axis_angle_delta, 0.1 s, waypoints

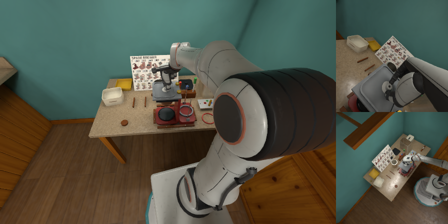R 611 1 295, 1 -1 -100, 100 9 1, 11, tips 21 43 176, 22 87 178, 10 64 89, -14 61 80, -31 60 73. Base. Camera 16 138 786, 62 -15 -77, -24 -97 0

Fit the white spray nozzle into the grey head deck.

position: 0.0 0.0 0.0; rotation: 0.98 0.22 -0.02 0.5; gripper: 1.7; thumb: 0.0 -0.3 0.0; index: -0.1 0.8 0.0; middle: 0.0 -0.2 1.0; ring: 0.0 -0.4 0.5; little: 0.0 -0.2 0.4
base: 0.0 0.0 0.0
